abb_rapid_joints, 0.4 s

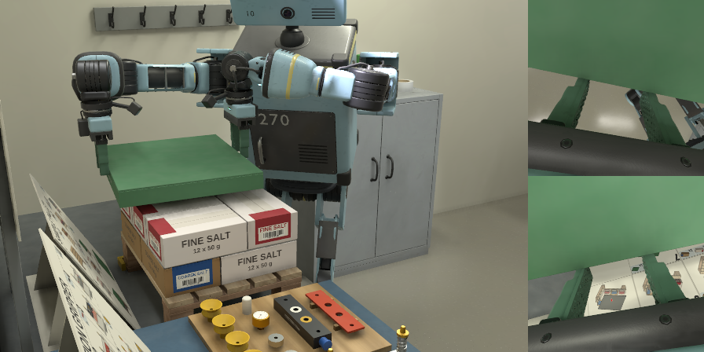R joints 120 37 -86 61 91 -99 -101, 628 -330 1050, 1 1 -100, 81 58 2, 55. L joints 119 3 -81 91 96 -99 34, 427 -61 1051, 1 0 -100, -81 -58 -1, 56. Torso joints 435. Base. Camera 1796 370 1453, -92 -25 -31, -26 97 -1
T_ROB_R: MoveAbsJ [120.3,37.0,-85.8,60.9,90.9,-99.0,-101.3], vmax, fine, tool0;
T_ROB_R: g_MoveTo 55.2;
T_ROB_L: MoveAbsJ [119.4,3.2,-81.3,90.6,95.6,-99.0,33.9], vmax, fine, tool0;
T_ROB_L: g_MoveTo 55.5;
Set_torso [434.6];
Set_base [0.0,0.0,0.0];

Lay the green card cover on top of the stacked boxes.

T_ROB_R: MoveAbsJ [120.1,36.7,-85.4,61.3,92.3,-99.4,-100.4], vmax, fine, tool0;
T_ROB_R: g_MoveTo 54.9;
T_ROB_L: MoveAbsJ [119.4,3.0,-81.0,90.4,94.7,-97.8,34.1], vmax, fine, tool0;
T_ROB_L: g_MoveTo 55.1;
Set_base [6.7,4.4,0.5];
